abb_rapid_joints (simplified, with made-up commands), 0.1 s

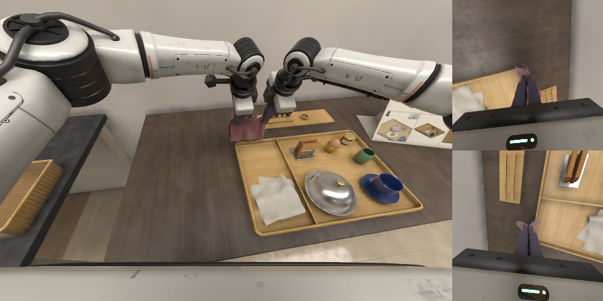R joints 92 33 -92 86 -101 74 137, 601 -150 980, 32 8 -94, -94 -11 -33, 3. L joints 101 -2 -107 65 -90 72 164, 587 -42 982, 32 1 -95, 94 12 32, 5. Torso joints 398. Base. Head 0 52. Camera 146 0 1360, 62 0 -78, 0 -100 0
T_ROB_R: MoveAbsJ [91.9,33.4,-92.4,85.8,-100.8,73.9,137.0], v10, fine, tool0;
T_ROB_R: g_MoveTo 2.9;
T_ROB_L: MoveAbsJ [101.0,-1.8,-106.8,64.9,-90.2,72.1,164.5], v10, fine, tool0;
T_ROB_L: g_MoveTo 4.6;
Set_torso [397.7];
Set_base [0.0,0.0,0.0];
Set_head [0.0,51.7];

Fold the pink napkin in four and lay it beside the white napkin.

T_ROB_R: MoveAbsJ [90.8,35.6,-92.4,85.4,-103.2,70.3,134.8], v150, fine, tool0;
T_ROB_R: g_MoveTo 0.0;
T_ROB_L: MoveAbsJ [100.0,-6.2,-108.2,59.9,-93.0,70.4,165.5], v200, fine, tool0;
T_ROB_L: g_MoveTo 1.3;
Set_base [0.0,0.1,0.0];
Set_head [0.2,51.6];
